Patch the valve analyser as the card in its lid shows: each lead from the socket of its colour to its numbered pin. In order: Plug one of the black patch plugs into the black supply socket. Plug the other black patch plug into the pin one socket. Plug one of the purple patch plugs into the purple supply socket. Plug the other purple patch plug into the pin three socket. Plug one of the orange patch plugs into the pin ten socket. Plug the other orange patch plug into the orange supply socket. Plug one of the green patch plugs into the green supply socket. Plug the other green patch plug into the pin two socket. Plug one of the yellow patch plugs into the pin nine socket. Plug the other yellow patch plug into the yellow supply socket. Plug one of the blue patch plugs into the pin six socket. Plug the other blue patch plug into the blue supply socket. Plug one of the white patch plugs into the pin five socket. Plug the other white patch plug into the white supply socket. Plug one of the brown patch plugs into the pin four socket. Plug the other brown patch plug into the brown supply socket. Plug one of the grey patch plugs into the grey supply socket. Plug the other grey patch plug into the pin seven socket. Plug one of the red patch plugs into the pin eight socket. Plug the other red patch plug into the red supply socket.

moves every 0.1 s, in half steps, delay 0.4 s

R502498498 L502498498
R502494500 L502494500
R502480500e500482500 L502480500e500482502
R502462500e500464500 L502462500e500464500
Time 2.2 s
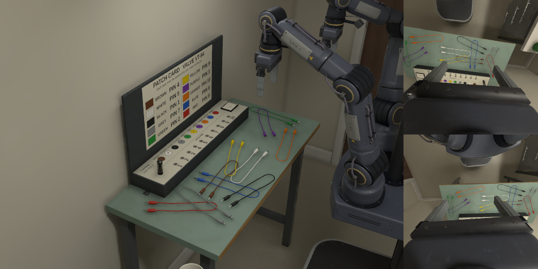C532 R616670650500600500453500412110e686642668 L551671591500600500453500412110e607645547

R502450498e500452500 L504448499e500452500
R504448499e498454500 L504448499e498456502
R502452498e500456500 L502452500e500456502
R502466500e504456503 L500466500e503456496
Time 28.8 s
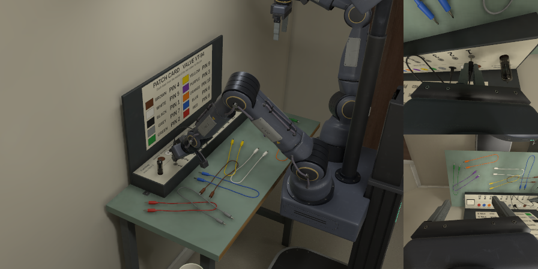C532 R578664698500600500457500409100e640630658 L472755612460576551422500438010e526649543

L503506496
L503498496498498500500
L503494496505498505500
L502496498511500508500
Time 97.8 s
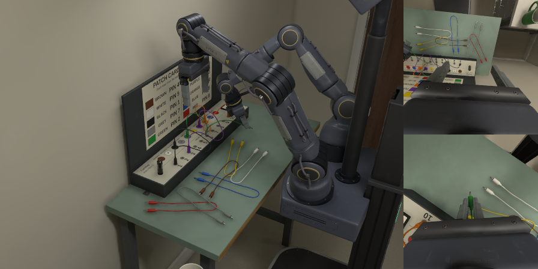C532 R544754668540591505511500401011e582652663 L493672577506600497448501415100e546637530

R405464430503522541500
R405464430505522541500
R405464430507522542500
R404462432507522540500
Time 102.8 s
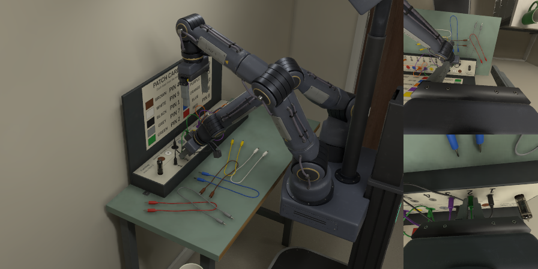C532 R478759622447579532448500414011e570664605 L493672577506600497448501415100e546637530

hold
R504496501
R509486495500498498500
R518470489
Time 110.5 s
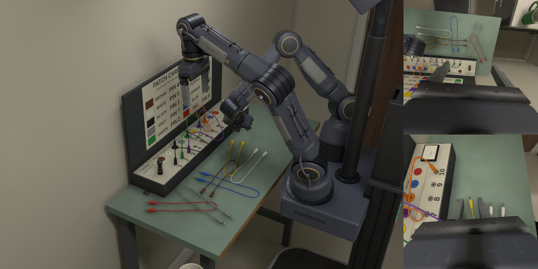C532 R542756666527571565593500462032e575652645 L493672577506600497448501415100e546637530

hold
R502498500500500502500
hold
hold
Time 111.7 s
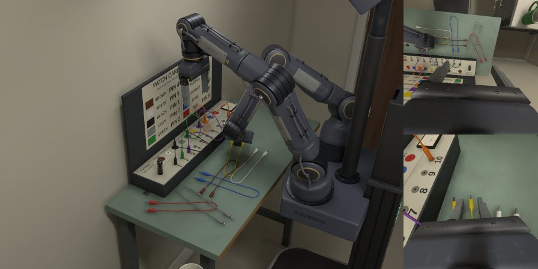C532 R542771668524564573595500469028e565664639 L493672577506600497448501415100e546637530

hold
R502498500
R502486500498502502500
R502466500493506503500
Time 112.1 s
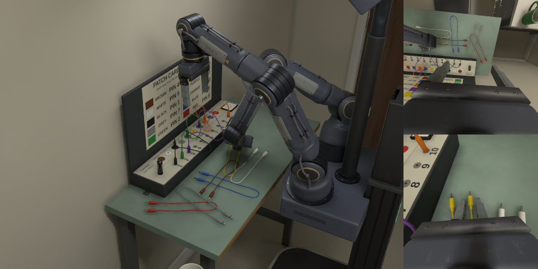C532 R542776668524564573595500469016e562668638 L493672577506600497448501415100e546637530

R501438496487512506500
R500416488480518509500
R495404469473524514500
R493402450467530516500
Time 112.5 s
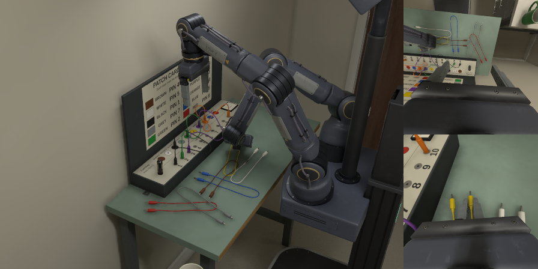C532 R542774668524565572595500468010e563668638 L493672577506600497448501415100e546637530

R488404439464534518500
R488408439466536520500
R486406439465536524500
R486404441467536527500
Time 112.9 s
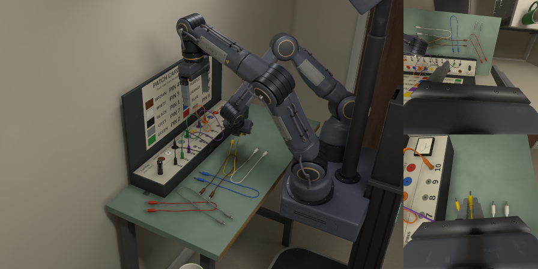C532 R541757663528577557590501456010e573655645 L493672577506600497448501415100e546637530

R487402447469534529500
R490398452470536531500
R494394462472536534500
R497390471473536536500
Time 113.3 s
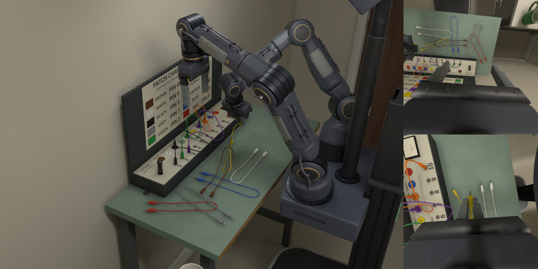C532 R538738651525592530576501435010e586644651 L493672577506600497448501415100e546637530

R499388482477536539500
R504386490479536539500
R508388499481534537500
R509388506485534538500
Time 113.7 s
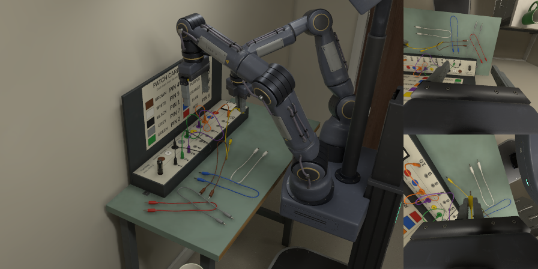C532 R536717642508600506557500418010e602636655 L493672577506600497448501415100e546637530

R510386512487536540500
R512384512489534541500
R512388514493532539500
R510394514495530538500
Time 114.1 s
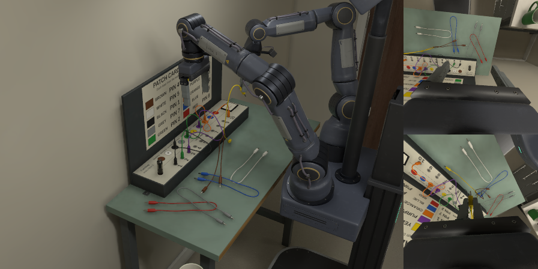C532 R537694640480598493535500406010e623631658 L493672577506600497448501415100e546637530

R508420510497524528500
R505446505499516518500
R504474501501508508500
hold
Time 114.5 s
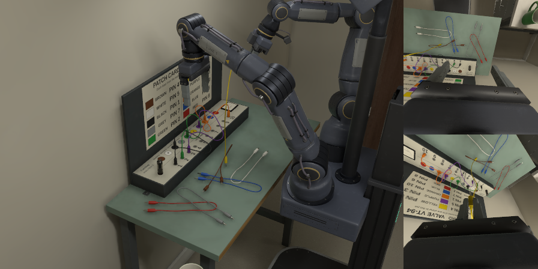C532 R538671643452588495511500401010e642630658 L493672577506600497448501415100e546637530

hold
hold
hold
hold
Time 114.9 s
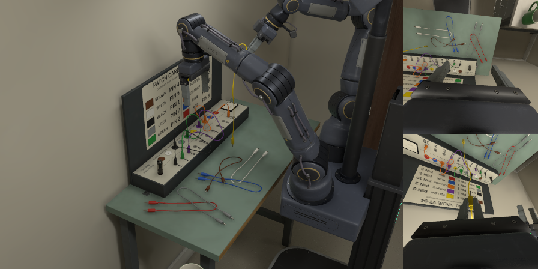C532 R539662644442582499501500400010e648631658 L493672577506600497448501415100e546637530

hold
R502500498
hold
R502500498500500502500
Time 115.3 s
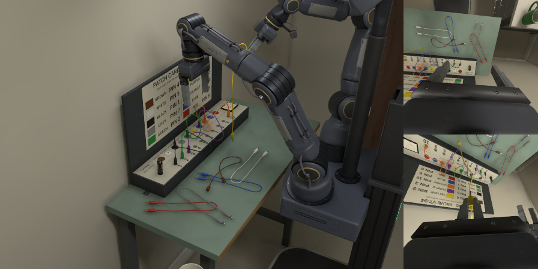C532 R539662644442582499501500400010e648631658 L493672577506600497448501415100e546637530

hold
hold
hold
hold
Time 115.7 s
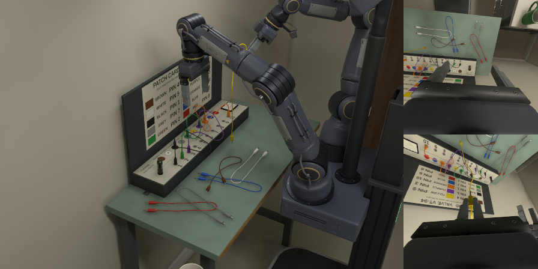C532 R539662644442582499502500400010e648631658 L493672577506600497448501415100e546637530

hold
hold
hold
hold
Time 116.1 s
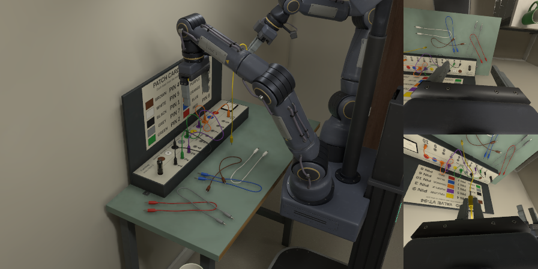C532 R539662644442581499501500400010e649631658 L493672577506600497448501415100e546637530

hold
hold
hold
hold
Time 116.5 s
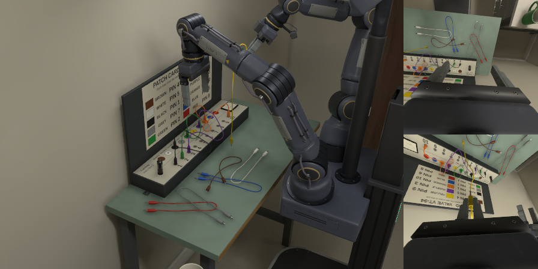C532 R539662644442581499501500400010e649631658 L493672577506600497448501415100e546637530

hold
hold
hold
hold
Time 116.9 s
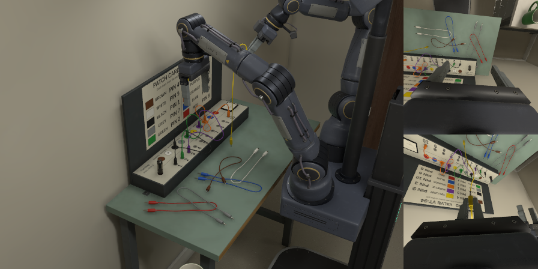C532 R539662644442581499501500400010e649631658 L493672577506600497448501415100e546637530

hold
hold
hold
hold
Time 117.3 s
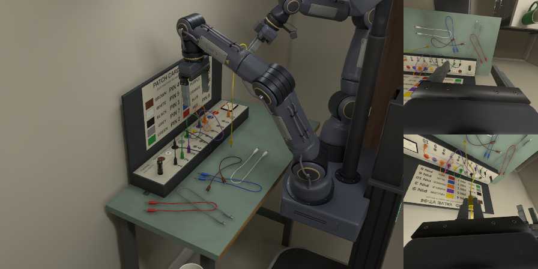C532 R539662644442581499501500400010e649631658 L493672577506600497448501415100e546637530

hold
hold
hold
hold
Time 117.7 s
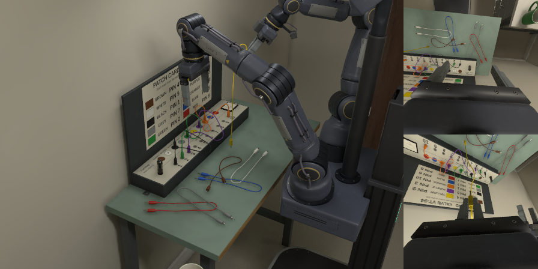C532 R539662644442581499501500400010e649631658 L493672577506600497448501415100e546637530

hold
hold
hold
hold
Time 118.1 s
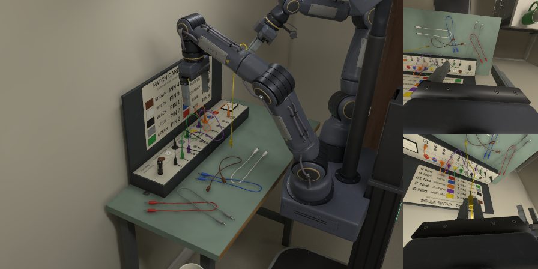C532 R539662644442581499501500400010e649631658 L493672577506600497448501415100e546637530

hold
hold
hold
R508514501
R515534505
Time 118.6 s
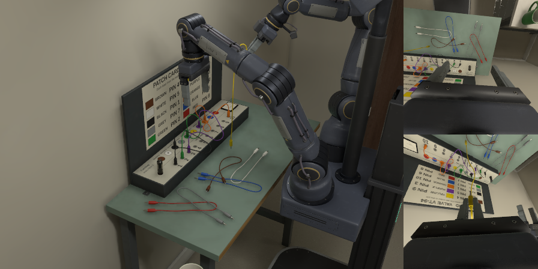C532 R539662644442581499501500400010e649631658 L493672577506600497448501415100e546637530

R529564507
R536588512500502500500
R528602527500504502500
R510602546500506502500
R487592565500506502500
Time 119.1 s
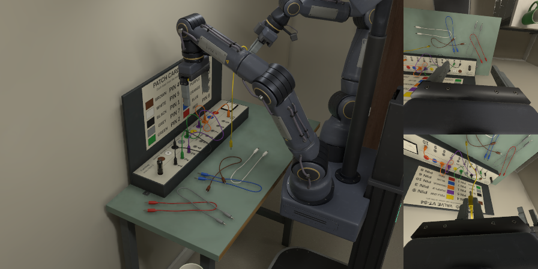C532 R540666644442581499501500400010e651631658 L493672577506600497448501415100e546637530

R471580574500506502500
R462576581502508502500
R459574582501508504500
R457574584501508504500
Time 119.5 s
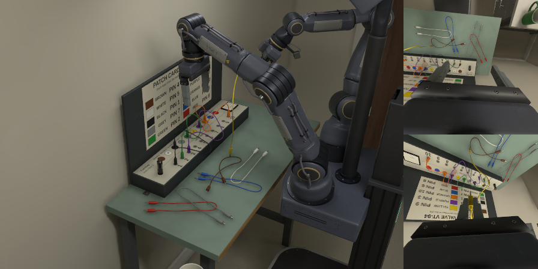C532 R545685650441581500499500400010e657633657 L493672577506600497448501415100e546637530

R457574584501508504500
R457574584501508504500
R459574582501508504500
R460578578501508504500
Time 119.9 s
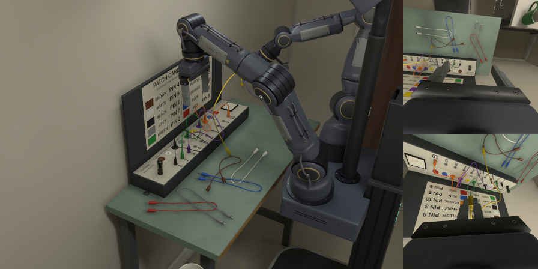C532 R537701666440580503494500400010e647631658 L493672577506600497448501415100e546637530

R463584571501508504500
R475598550501508504500
R487606526501508504500
R495602507499508504500
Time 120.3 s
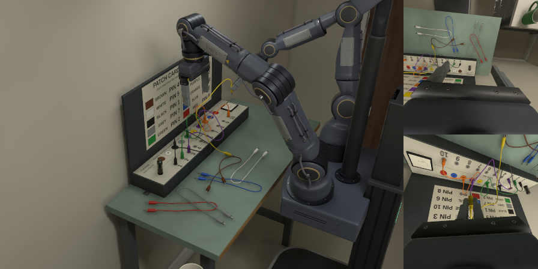C532 R528717683438579507489500401010e631632664 L493672577506600497448501415100e546637530

R498588500500506502500
R500568498
R502546498
R502522498
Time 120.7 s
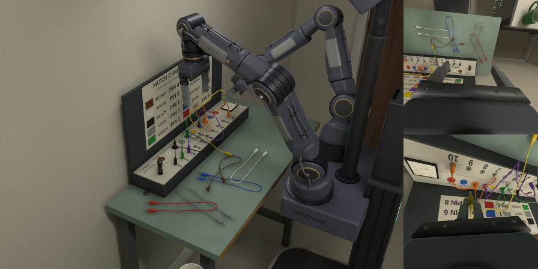C532 R523737694437577511483500401010e616639673 L493672577506600497448501415100e546637530

hold
hold
hold
hold
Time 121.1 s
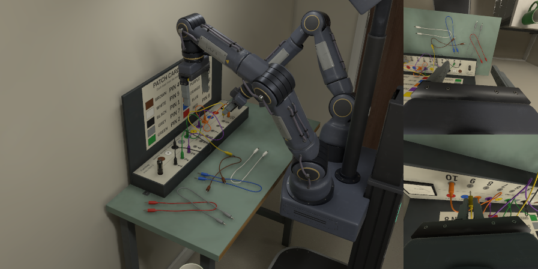C532 R522752694437576512481500402010e607645679 L493672577506600497448501415100e546637530

hold
R500496500
hold
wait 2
R502508498
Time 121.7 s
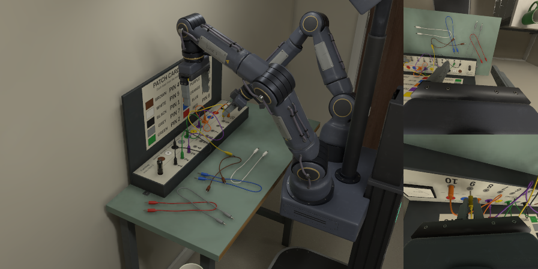C532 R522753694437576512481500402010e607646679 L493672577506600497448501415100e546637530

R502516498
R504524499
R502524500
R502526498
R502528498500500500500
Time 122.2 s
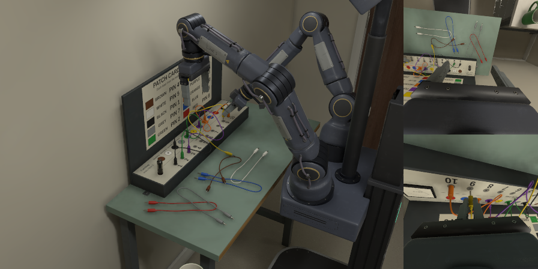C532 R522754694437576512481500402010e606646679 L493672577506600497448501415100e546637530

R504528499
R504532499
R504528499
R504526499
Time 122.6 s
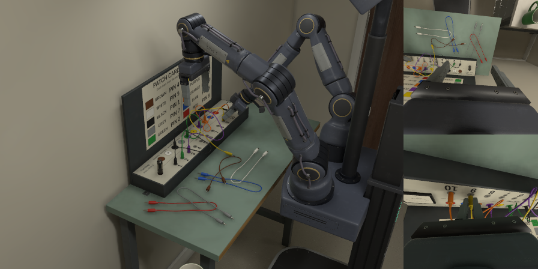C532 R522758694436576513481500402010e604649681 L493672577506600497448501415100e546637530

R502514498
R502502498
R502500498
hold
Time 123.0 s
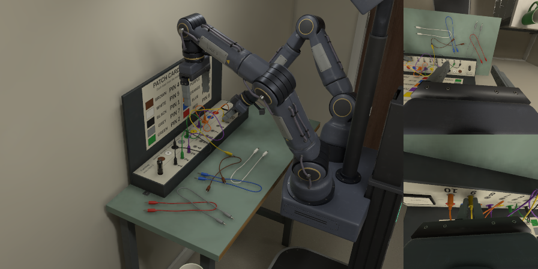C532 R522759694434574513481501402010e603650683 L494672577506600497448501415100e546637530

hold
hold
R502500500500500500514
hold
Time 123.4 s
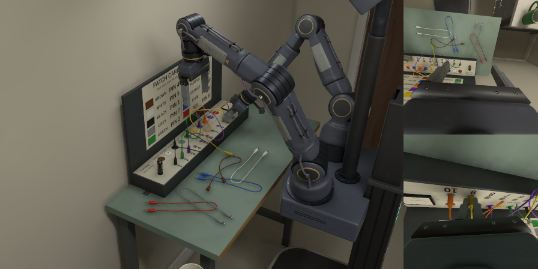C532 R522759694436576513481500402010e603649682 L493672577506600497448501415100e546637530

hold
hold
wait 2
R502494498
R511484496
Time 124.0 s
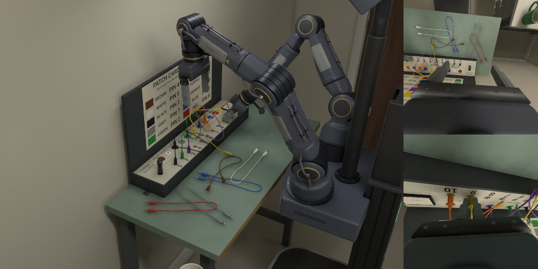C532 R522759694436576513481500402012e603649682 L493672577506600497448501415100e546637530

R523470494500500498500
R540450493
R548434490499500496500
R549420488498500489500
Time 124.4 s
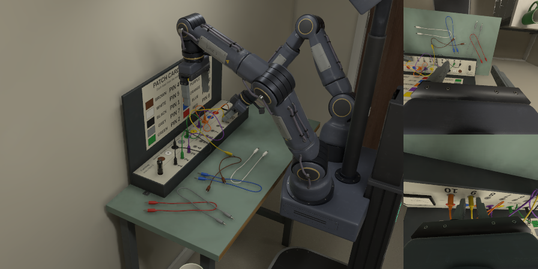C532 R522759694436576513481500402024e603649682 L493672577506600497448501415100e546637530

R541414485495500481500
R528410480493498468500
R515414472491498456500
R495458446491498450500
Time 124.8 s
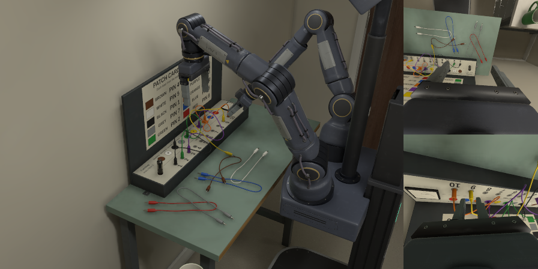C532 R529750693437577513481500402024e612642677 L493672577506600497448501415100e546637530

R478510419491498448500
R467538399491498448500
R464534392493498450500
R466538393492498452500
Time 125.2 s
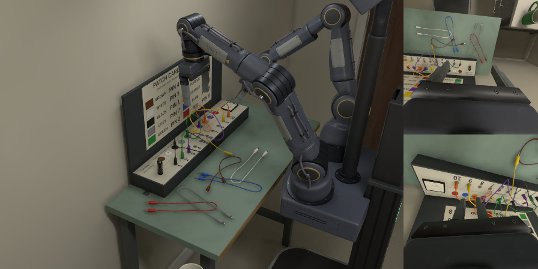C532 R535733689454588508482500402024e621633664 L493672577506600497448501415100e546637530

R469550401492498452500
R472568414492498454500
R476580427491498456500
R485586445492498462500
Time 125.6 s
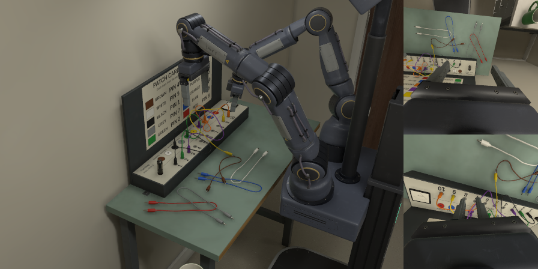C532 R529736670488599502483500401024e602636656 L493672577506600497448501415100e546637530

R492582464495498469500
R499564484498498479500
R501548494498500487500
R502524500
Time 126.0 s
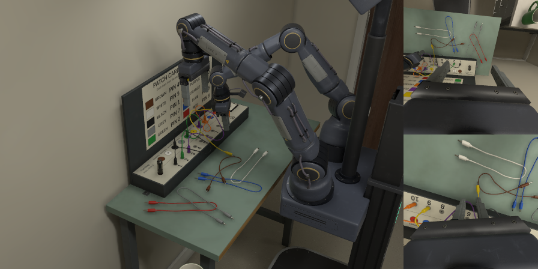C532 R523749652521598497484501401024e578651649 L493672577506600497448501415100e546637530

hold
hold
hold
hold
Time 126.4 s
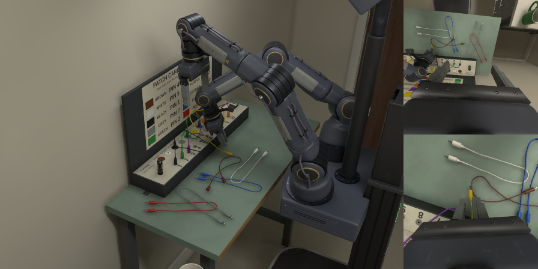C532 R522763647538592495486501401024e565665646 L493672577506600497448501415100e546637530

hold
R502498502
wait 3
R508510499500500502497
R513522498
R518534499498498502500
R520540500
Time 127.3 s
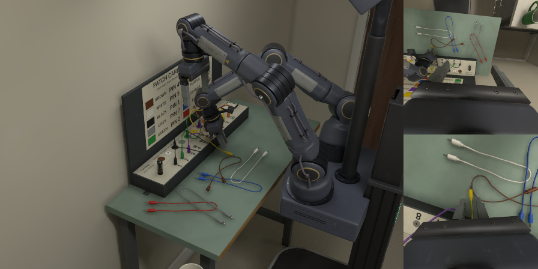C532 R522764647538592495485501401024e565666647 L493672577506600497448501415100e546637530

R520538500
R515528497
R509516497
R504506501500500502479
